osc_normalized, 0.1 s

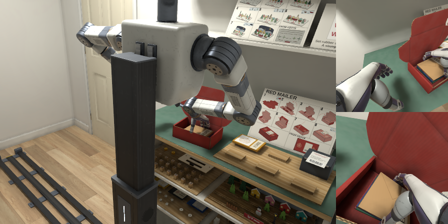R 437 90 904, 1 0 -100, 100 7 1, 96, tips 15 -18 121, 22 109 119, 3 110 121, -13 115 118, -27 105 102. L 378 333 1014, 1 -42 -91, -100 -1 0, 83, tips 15 2 124, 21 -96 126, 4 -96 126, -13 -97 121, -27 -94 107. Base. Camera -679 -656 1590, 69 60 -40, 67 -74 4

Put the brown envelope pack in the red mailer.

[-0.003, -0.002, 0.065, 0.000, 0.000, 0.000, -1.00, 0.000, 0.000, 0.000, -0.003, 0.009, 0.006, 0.003, 0.005, 0.006, 0.000, -0.010, 0.002, 0.000, 0.000, 0.000, 0.000, 0.000, 0.000, 0.000, 0.000, 0.000, -0.73, 0.000, 0.000, 0.000, 0.000, 0.000, 0.000, 0.000, 0.000, 0.000, 0.000, 0.000, 0.000, 0.000, 0.000, 0.000, 0.000, 0.000, 0.000]
